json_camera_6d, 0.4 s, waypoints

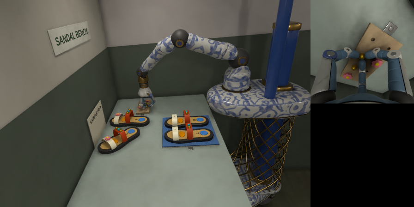R -59 25 1373, 9 89 44, -99 6 8, 16, tips 0 -16 132, 13 8 132, -14 8 132. Base. Camera 638, -9 -89 -44
{"arm": {"position": [-0.059, 0.025, 1.373], "rotation": [-0.048, 0.446, -0.894, -0.995, 0.057, 0.082], "gripper": 0.016, "thumb": [0.000, -0.016, 0.132], "index": [0.013, 0.008, 0.132], "middle": [-0.014, 0.008, 0.132]}, "base": [0.000, 0.000, 0.000]}

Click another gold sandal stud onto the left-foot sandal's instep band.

{"arm": {"position": [-0.059, 0.025, 1.373], "rotation": [-0.048, 0.446, -0.894, -0.995, 0.057, 0.082], "gripper": 0.000, "thumb": [0.000, -0.012, 0.132], "index": [0.008, 0.005, 0.131], "middle": [-0.010, 0.006, 0.131]}, "base": [0.000, 0.000, 0.000]}
